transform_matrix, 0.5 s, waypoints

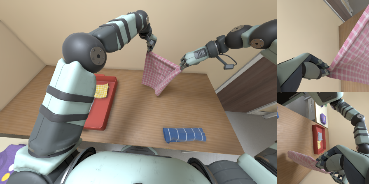R 513 -183 329, 44 20 -88, -38 93 2, 0, tips 15 35 105, 21 41 105, 4 33 102, -8 36 46. L 673 -16 316, 12 12 -99, -74 67 -1, 0, tips 13 -34 105, 22 -40 105, 6 -39 106, -8 -36 47. Base. Head 5 55. Camera 127 4 638, 57 5 -82, 9 -100 0
right matrix: -0.817 -0.376 0.437 0.513 -0.321 0.926 0.198 -0.183 -0.479 0.022 -0.877 0.329; gripper: 0.000; thumb: 0.015 0.035 0.105; index: 0.021 0.041 0.105; middle: 0.004 0.033 0.102; ring: -0.008 0.036 0.046
left matrix: -0.659 -0.743 0.115 0.673 -0.734 0.669 0.118 -0.016 -0.165 -0.007 -0.986 0.316; gripper: 0.000; thumb: 0.013 -0.034 0.105; index: 0.022 -0.040 0.105; middle: 0.006 -0.039 0.106; ring: -0.008 -0.036 0.047
base: 0.000 0.000 0.000
head: 0.088 0.961

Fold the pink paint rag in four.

right matrix: -0.812 -0.386 0.437 0.518 -0.339 0.923 0.184 -0.185 -0.474 0.001 -0.880 0.317; thumb: 0.015 0.056 0.095; index: 0.016 0.029 0.100; middle: 0.004 0.028 0.100; ring: -0.008 0.036 0.047
left matrix: -0.630 -0.734 0.254 0.677 -0.683 0.680 0.268 -0.015 -0.369 -0.005 -0.929 0.316; thumb: 0.015 -0.057 0.095; index: 0.017 -0.030 0.100; middle: 0.003 -0.029 0.099
